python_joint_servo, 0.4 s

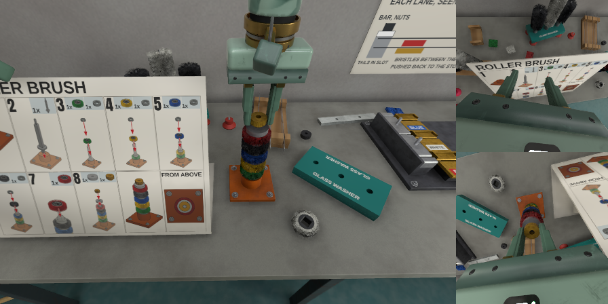R joints 142 17 -111 90 -85 98 -148, 517 -53 199, 0 1 -100, -5 100 1, 29. L joints 150 74 -94 119 -111 108 -3, 481 317 303, 51 -16 -84, -29 -96 0, 55. Torso joints 184. Base. Head 0 46. Camera 219 0 417, 70 0 -72, 0 -100 0
right.servo_j([2.473, 0.291, -1.934, 1.578, -1.492, 1.715, -2.587])
right.gripper.move(0.029)
left.servo_j([2.623, 1.294, -1.643, 2.086, -1.939, 1.888, -0.051])
left.gripper.move(0.055)
torso.move(0.184)
base.move(0.000, 0.000, 0.000)
head.move(0.002, 0.800)

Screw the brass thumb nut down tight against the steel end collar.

right.servo_j([2.480, 0.290, -1.940, 1.585, -1.487, 1.705, -1.821])
right.gripper.move(0.024)
head.move(0.000, 0.799)
